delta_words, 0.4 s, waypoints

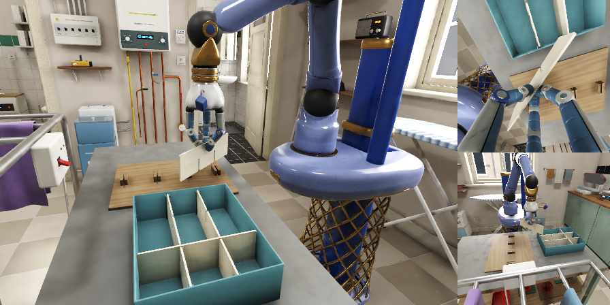R -50 200 596, 1 100 0, -87 1 50, 0, tips 0 -9 146, 5 4 145, -5 4 146. Base. Camera 353, 1 34 94, 100 -3 0

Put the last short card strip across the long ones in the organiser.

R left 9 down 1 near 90 cw 27 open 15t500519489i479487483m521487483 B500500500
